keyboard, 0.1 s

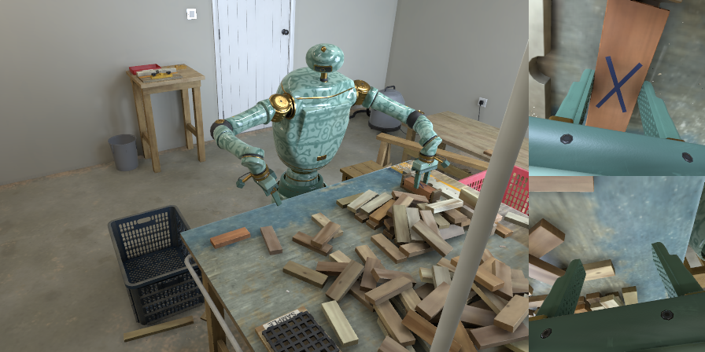R 35 799 1271, 36 91 20, -49 1 87, 71. L 705 880 1517, 0 100 0, -87 0 -50, 46. Base. Camera 935, 0 48 87, 100 0 0

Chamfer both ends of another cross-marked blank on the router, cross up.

R> d26 r9 w14 i2 l4 L> x10
